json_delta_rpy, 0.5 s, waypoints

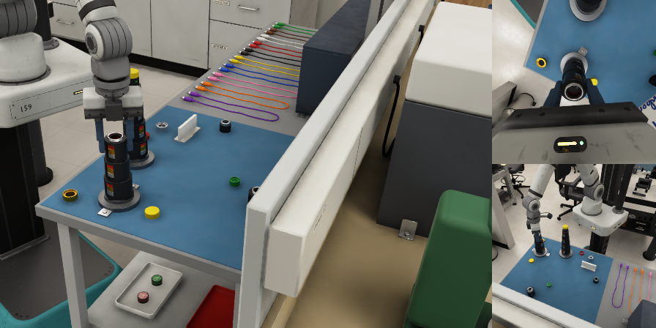R 536 -34 139, 0 0 -100, 54 84 0, 44. Base. Camera 1400 -607 732, -56 64 -52, 72 69 6

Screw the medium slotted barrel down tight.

{"arm": {"position": {"x": -0.1, "y": -0.1, "z": -0.3}, "rotation": {"roll": 0.5, "pitch": -0.5, "yaw": -59.6}, "grip": 0.30}, "base": {"forward": 0.3, "left": 0.0, "turn_left": 0.0}}
